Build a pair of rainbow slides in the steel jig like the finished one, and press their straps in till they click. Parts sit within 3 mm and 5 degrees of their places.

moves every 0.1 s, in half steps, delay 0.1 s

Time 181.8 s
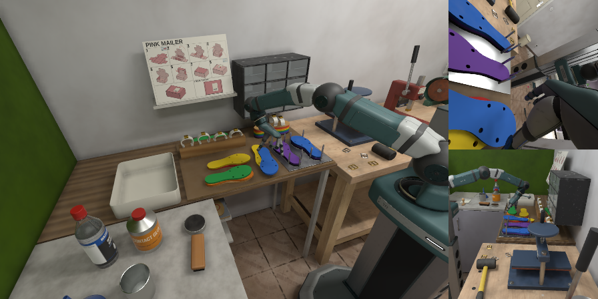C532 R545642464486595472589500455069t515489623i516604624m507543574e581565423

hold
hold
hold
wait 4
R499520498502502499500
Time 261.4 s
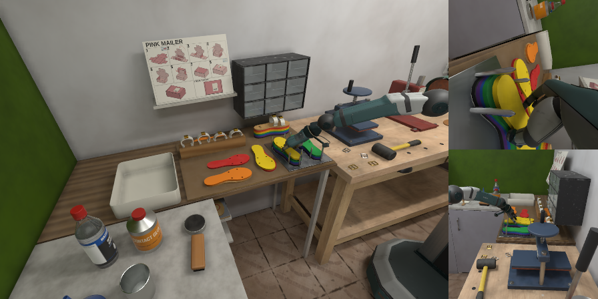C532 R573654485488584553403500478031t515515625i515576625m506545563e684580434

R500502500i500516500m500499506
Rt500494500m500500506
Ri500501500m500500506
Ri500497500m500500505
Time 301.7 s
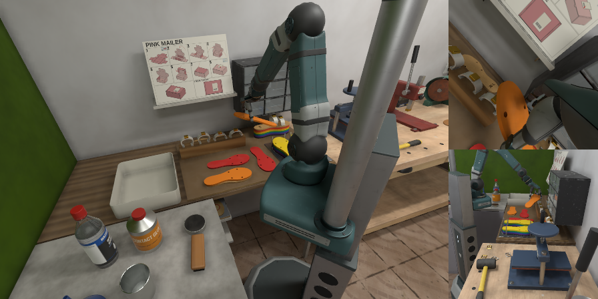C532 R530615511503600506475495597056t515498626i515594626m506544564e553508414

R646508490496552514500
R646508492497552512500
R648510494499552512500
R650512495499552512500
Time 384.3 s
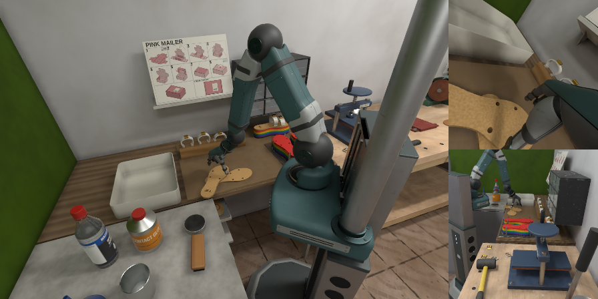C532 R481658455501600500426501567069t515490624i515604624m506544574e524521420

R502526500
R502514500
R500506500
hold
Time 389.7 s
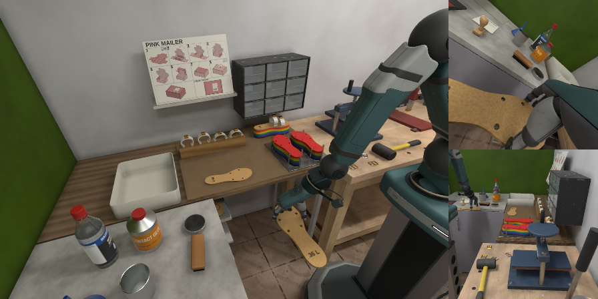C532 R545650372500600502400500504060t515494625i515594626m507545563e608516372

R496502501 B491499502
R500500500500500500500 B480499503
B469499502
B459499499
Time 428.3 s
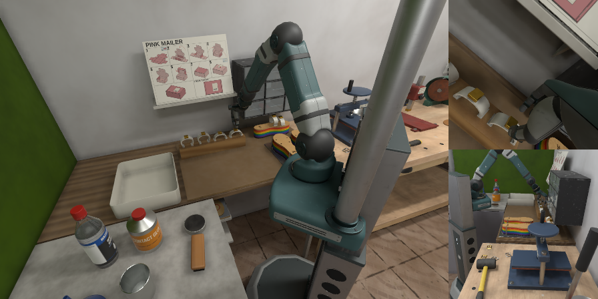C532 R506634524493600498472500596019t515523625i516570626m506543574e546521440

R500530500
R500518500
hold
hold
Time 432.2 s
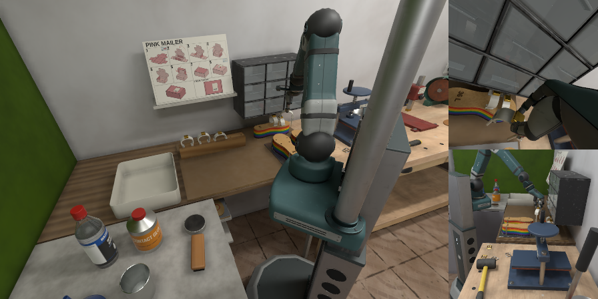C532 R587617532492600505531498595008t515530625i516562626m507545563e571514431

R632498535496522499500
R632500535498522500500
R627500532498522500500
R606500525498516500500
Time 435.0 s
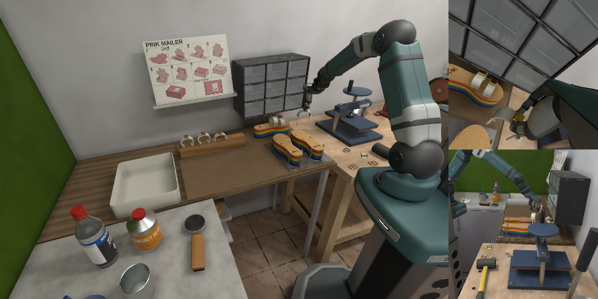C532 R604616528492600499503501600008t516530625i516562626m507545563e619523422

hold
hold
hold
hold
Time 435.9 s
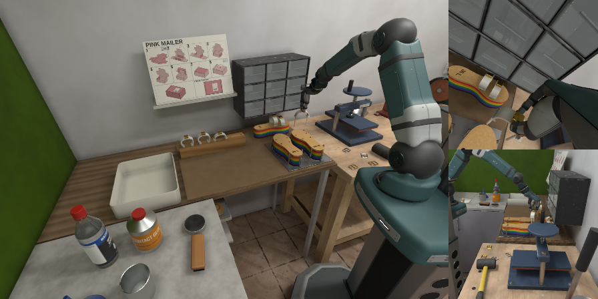C532 R597616523492600498497501600008t516530625i516562626m507545563e616520418

R389500438500474497500
R390504439500474497500
R407506450500478497500
R432504464501484498500
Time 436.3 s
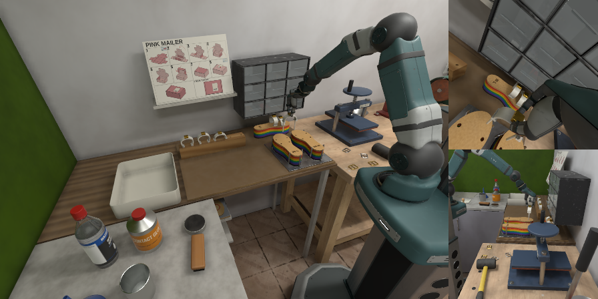C532 R575616511495600498478501597008t516530625i516562626m507545563e610518412

R461502478500490500500
hold
hold
hold
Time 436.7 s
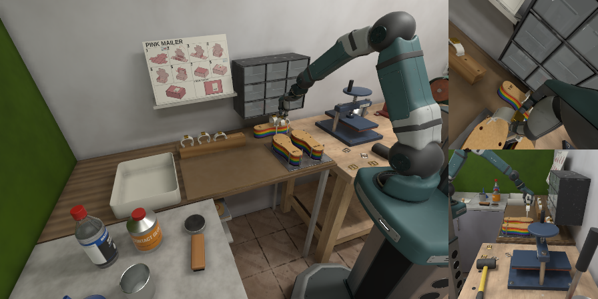C532 R568616507496600498472501596008t516530625i516562626m507545563e608517411

hold
hold
R500506493502500501500
R502512484
R502516487502498501500
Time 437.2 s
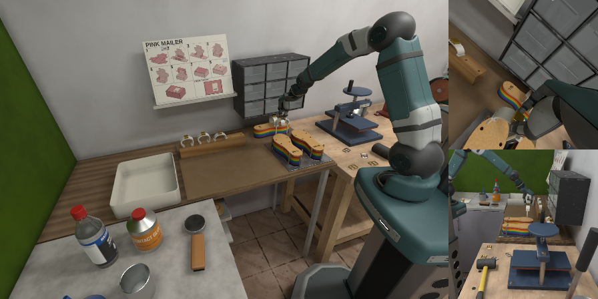C532 R568617506495600498472500596008t516530625i516562626m507545563e608517410

R502516491
R500514497502500501500
R501512498
R500512500500500500500t500514496
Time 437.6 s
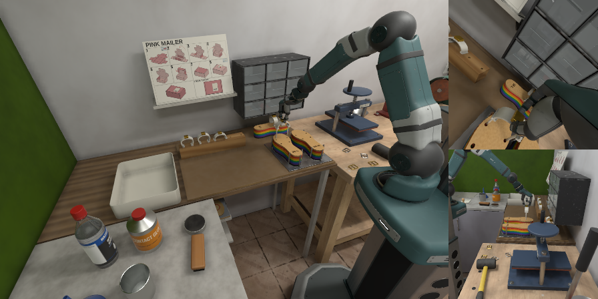C532 R568620505495600499471499596008t516530625i516562626m507545563e608517411

R500512500
R500512500
R500512500
hold
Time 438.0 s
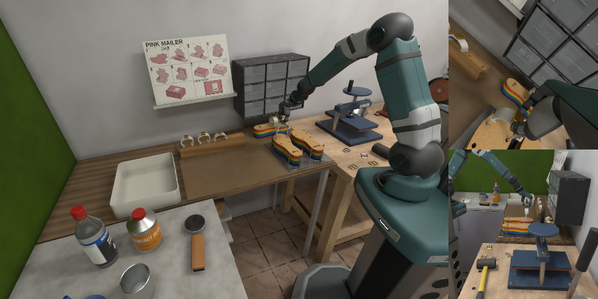C532 R568623505495600499471500596008t515530625i516562626m507545563e608518412

R500502500
hold
hold
R500514500t502515495i501486495
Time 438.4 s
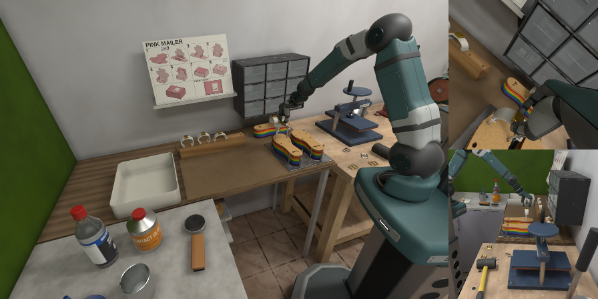C532 R569624505495600499471499596008t515530625i516562626m507545563e608518412

R500530500
R502540501
R502542501
R501540498
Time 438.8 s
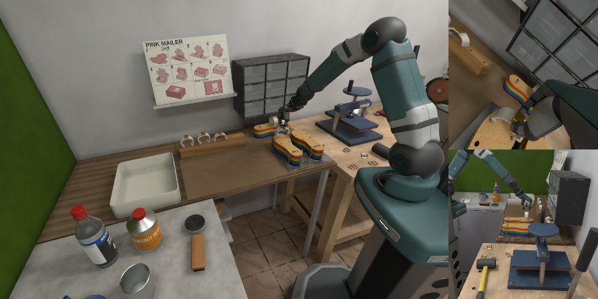C532 R569631505495600499471500596008t516530624i515562626m507545563e606521416

R501538498
R500534500
R500532500
R501528498
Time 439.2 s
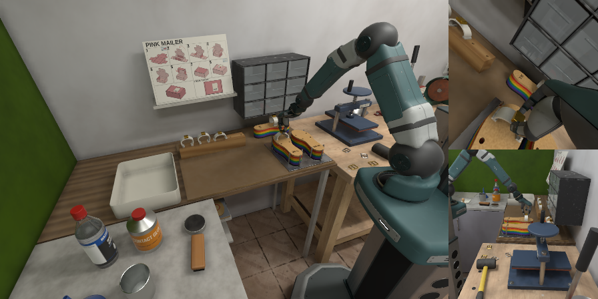C532 R569637505495600500471499596008t516530624i515561625m507545563e605524420

R501536498t500513497i502489497
R500536500t500507499i501494499m500500501
Rm500499503
hold
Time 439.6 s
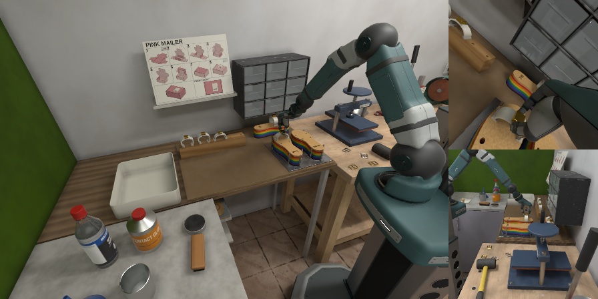C532 R569638505495600500472498596009t516529624i515562625m507545564e605524420

Ri501493498m500499504
R500520500
R500482500502500501500t500509498i501493498
R500464500503500502500t500506498i500496499m500501500
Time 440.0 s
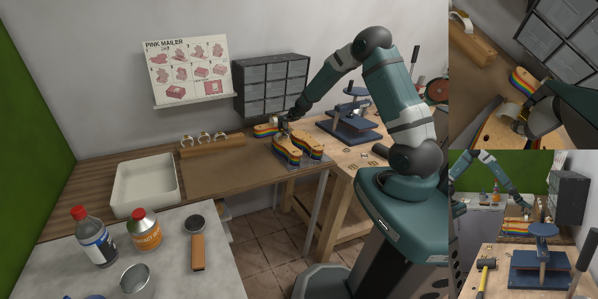C532 R569641504495600499472500596004t516532624i516558625m507543568e604525421

R499470502t500502500i500498500m500500499
Rt500498500i500501500
R500494500t500496500i500503500
Rt500495500i500505500
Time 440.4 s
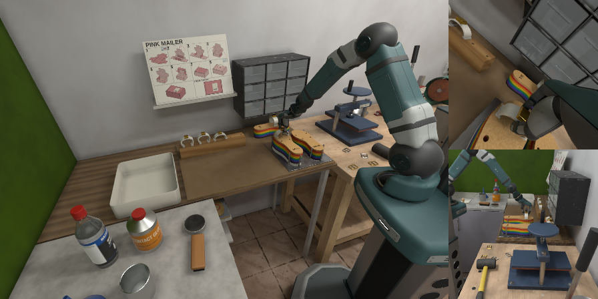C532 R569637505494600500472498596009t516528625i516560625m507544567e605523419

R500498500500500500500t500493499i500510500m500500502
Rt500494499m499501504
Rt500496499
Rm500500505
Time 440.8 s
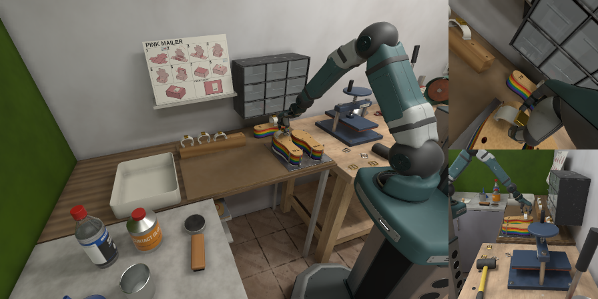C532 R569637505494600500472498596022t515520624i516569625m506544570e605523419

Rt499500500i499501500m500500502
R500496500t500502501m500500502
R497484500t500503501m500500502
R489474502
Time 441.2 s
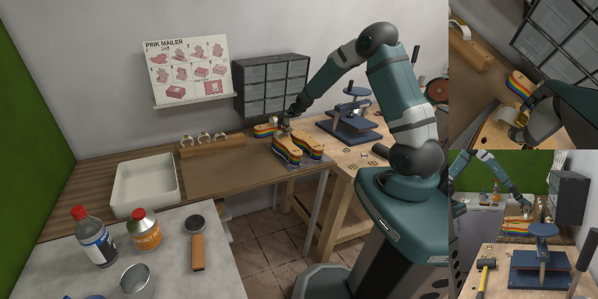C532 R568636505494600500472498596022t515520625i515571625m506544573e605523418

R452474507499498504500t500503500
R413480512498496509500t500504499
R387488517497496510500t501505499
R378492518496498512500t501502500
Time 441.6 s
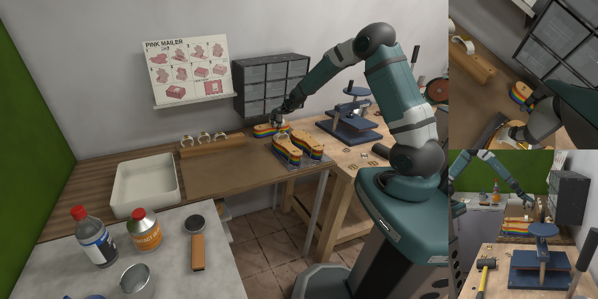C532 R553631507489599499470498595019t515523624i515571625m506544574e600525419

R377492517498498513500
R375492516498498513500t500499500
R375494516498500513500
R375494516495500514500
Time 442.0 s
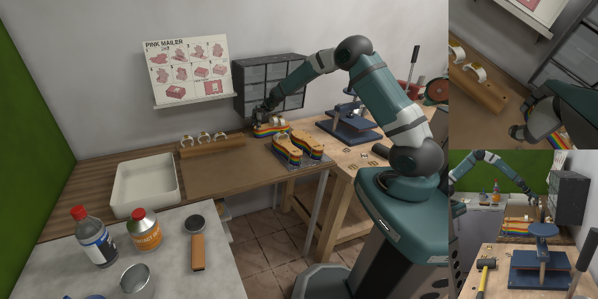C532 R526629511481598496469498595019t515523624i515571625m506544574e590533423

R377494517495502514500
R377494517495502514500
R377494517496502512500
R380494517496502512500
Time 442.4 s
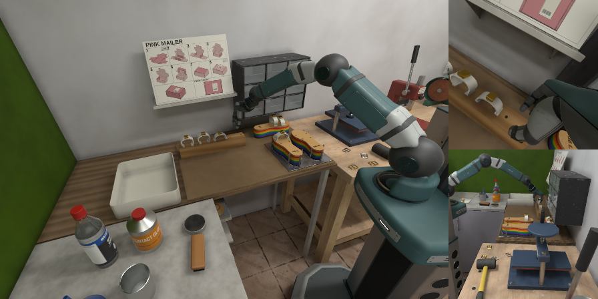C532 R500628515472596492470500595019t515523624i515571625m506544574e578547428

R402496514497502510500
R430498510498502509500
R464498505
R489498502500502503500
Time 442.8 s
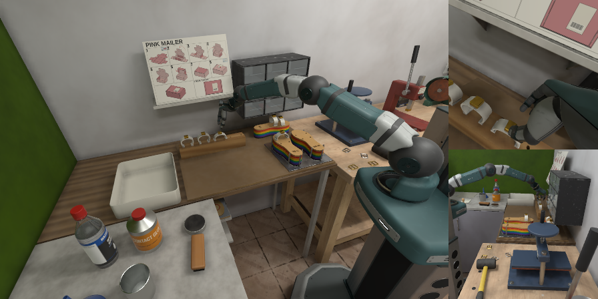C532 R484627517467594490471500596019t515523624i515571625m506544574e570561430

R498500499
hold
hold
hold
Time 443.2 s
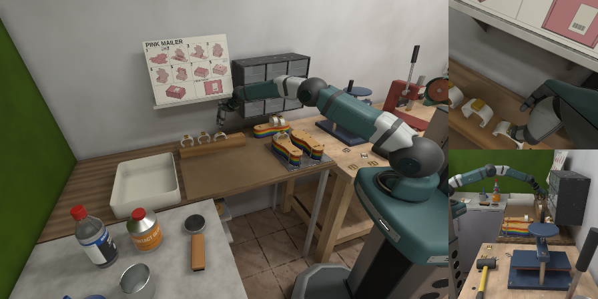C532 R484627517466594490472500596019t515523624i515571625m506544574e570561430

R500508500
R500516500
R500526503
R500534503
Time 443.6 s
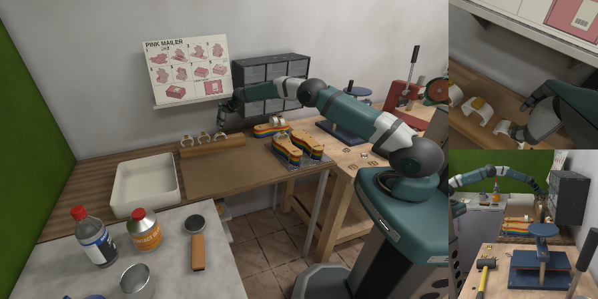C532 R484630517466594490472500596019t515523624i515571625m506544574e570562431

R502540501
R500538500
R500530500
R500518500
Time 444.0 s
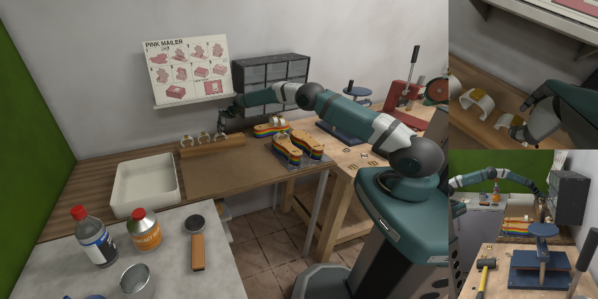C532 R484638517467594490472500596019t515523624i515571625m506544574e569566432

R500508500
hold
hold
Rt500506500i500496500
Rt500501500i500498500
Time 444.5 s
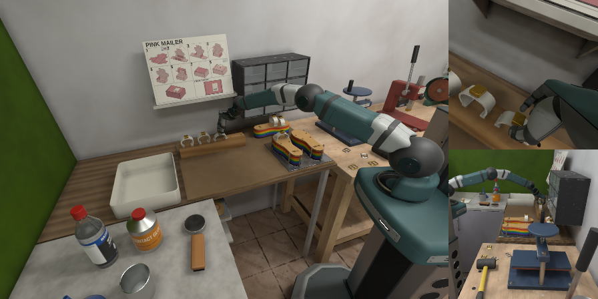C532 R484639517466594490472500596018t515524624i515570625m506544574e569567432

Rt500505499i500496499m500500499
Rt500504500i500497500m500500501
Ri500492501
Rt500500501i500498501m500500501
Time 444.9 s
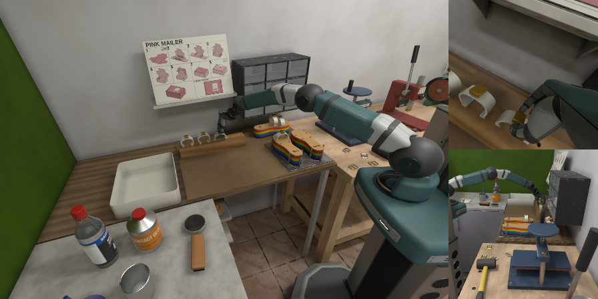C532 R484639517466594490472500596012t515528624i515566625m506544574e569567432

hold
Rt501507498i501497498m500500499
Rt501508498i501496499m500500497
Rt500509498i500495499
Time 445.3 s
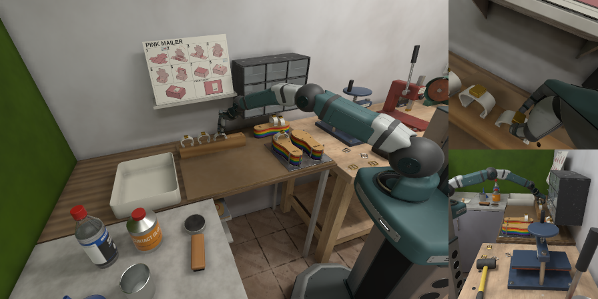C532 R484639517466594490472500596010t516528624i516564625m506544574e569567432

R500500500i500494499m500500497
Rt500506499m500500497
Rm500500497
R500500500
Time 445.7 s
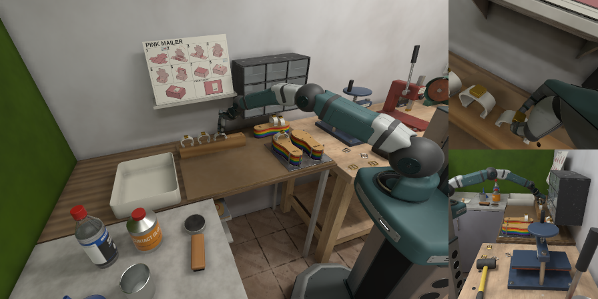C532 R484639517466594490472500596009t515529624i515564625m507544570e569566432

R500490500
R500480500
R500466500t500508498i501494498m500500499
R500460500t500509498i501493498
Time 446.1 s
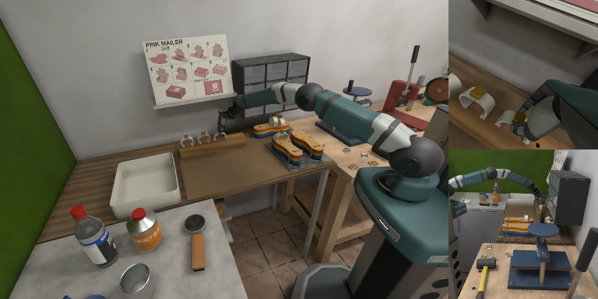C532 R484636517466594490472500596009t515530624i515563625m507544569e570564431

R500458500i501492498m500500498
R500458500t501510497i502491497m500500498
R500456500t501511497i502489497m500500498
R503456500t501512497i502488497m500501498
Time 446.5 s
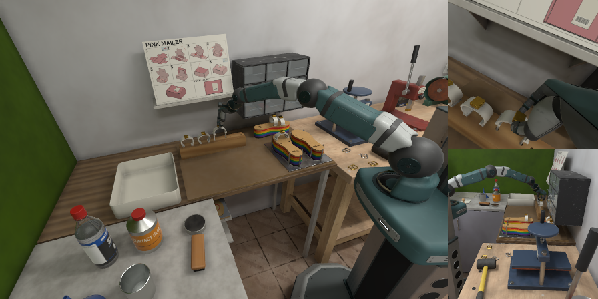C532 R484627517466594490472500596008t515531624i516563625m507544567e570561430

R524458498500502500500t501513496i502487496m500501498
R551460499502506501500
R586460500503510502500m500500498
R612466502502514501500t501511497i501490497
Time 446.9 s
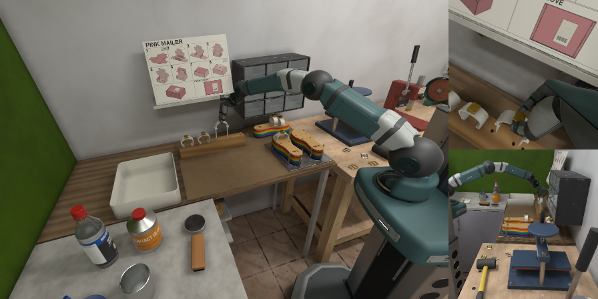C532 R494618517465593493476498597008t515531624i516563625m507545564e577548427

R624470506500516500500t501510497i501491497
R623472513500516500500t501511497i501490497
R622472522501516498500t501512497i501488497
R621472529500518497500t501513496i501487496
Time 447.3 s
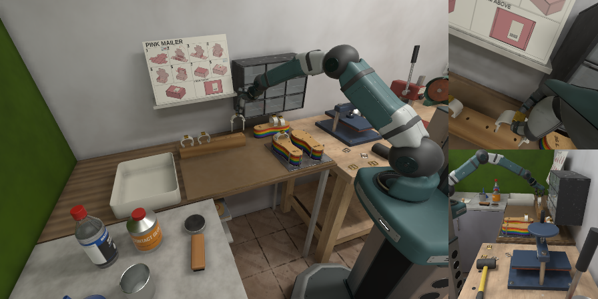C532 R517612519464593497486497599008t515531624i516563625m507545563e590533423

R619472538497518498500i502487496
R613474543497518498500
R589480538497514498500t501511497i502489497
R562486527497510498500t501510497i501491497m500500499
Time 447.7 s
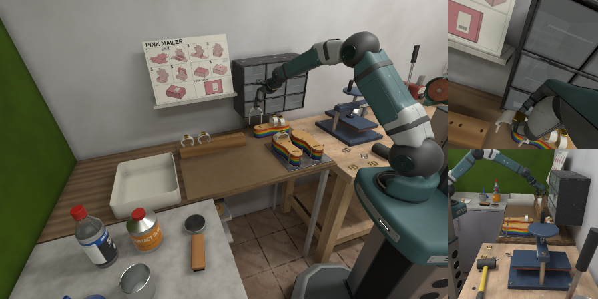C532 R541606527465594501499499600008t515531624i515563625m507545563e599528423

R534492515t501508498i501492498
Rt501506499i501495499m499500500
R503500502500500500500m500500502
Ri501494498m500500502
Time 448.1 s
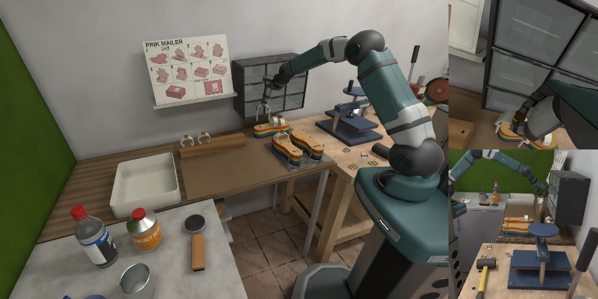C532 R547605529466594501502500600009t516530624i515564626m506545563e600528423

hold
hold
B496500504
B485500517
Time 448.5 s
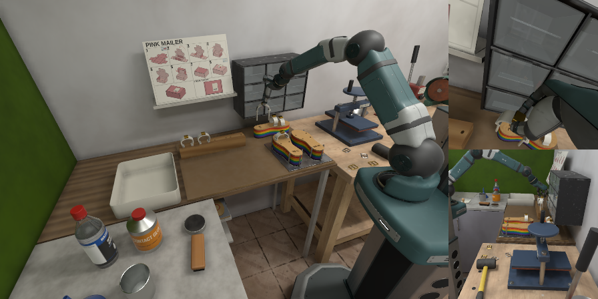C532 R546605529466594501502500600009t516530625i515563625m507545564e601528423

B470499535
R505498497 B457498552
R504498495 B448497562
R499498499 B445497565
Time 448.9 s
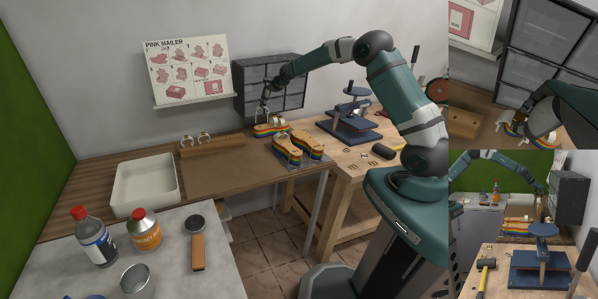C532 R543605518466594497491500600009t516530625i515563625m507545564e610528418

B447497562
B454498553
B466498540
R497502500 B481499522
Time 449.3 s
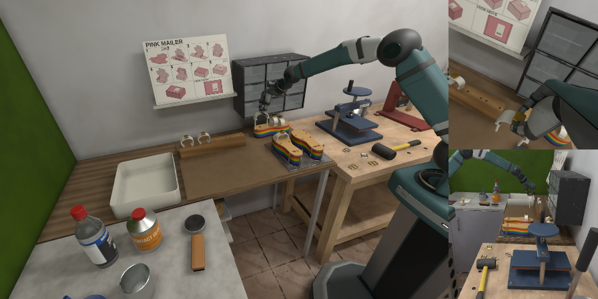C532 R540605501466594491474500596009t516530625i515563625m507545564e623528414

R496502501 B491499506
R497502502 B488500498
B475500498
B460500499
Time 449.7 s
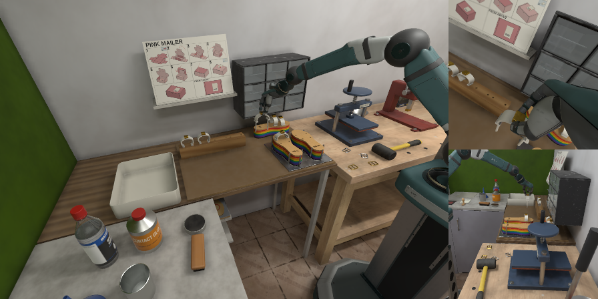C532 R542606499467594490472500596009t516530625i515563625m507545564e629528416

B449500499
B442500498
B438500498
B438500498
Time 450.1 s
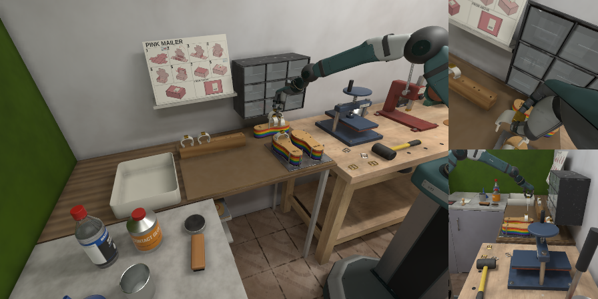C532 R564605506467594490472500596009t516530625i515563625m507545564e652528422

B440500498
B447500499
B456500499
B468500499
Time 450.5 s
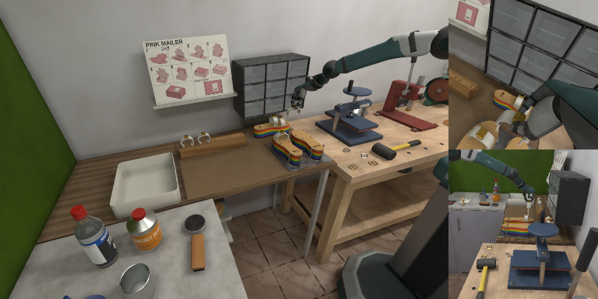C532 R591605514467594490472500596009t516530625i515563625m507545564e674528429

B482500500
hold
R496502498
hold
